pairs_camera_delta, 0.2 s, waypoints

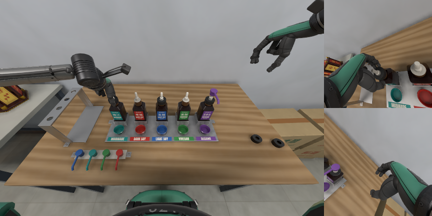R 372 -163 399, 0 68 74, -21 -72 66, 52, tips 15 13 124, 24 80 126, 6 80 126, -10 40 66, -21 39 59. L -224 -40 493, 1 68 74, 40 67 -62, 46, tips 15 -16 124, 23 -77 125, 6 -77 125, -10 -41 66, -21 -39 59. Base. Head 0 41. Camera 517, 0 -68 -74

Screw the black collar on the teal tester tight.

R: position x=-1 y=+0 z=+0 grip=+1 thumb thumb_x=+0 thumb_y=-1 thumb_z=+0 middle middle_x=+0 middle_y=+0 middle_z=+0 ring ring_x=+0 ring_y=+0 ring_z=+0 little little_x=+0 little_y=+0 little_z=+0 | L: position x=-1 y=+0 z=+1 rotation rx=+0.0 ry=-4.7 rz=-4.5 grip=+1 thumb thumb_x=+0 thumb_y=+1 thumb_z=+0 index index_x=+0 index_y=+0 index_z=+0 middle middle_x=+0 middle_y=+0 middle_z=+0 ring ring_x=+0 ring_y=+0 ring_z=-1 little little_x=-1 little_y=+0 little_z=+0 | base forward=+0 left=+0 turn_left=+0.0
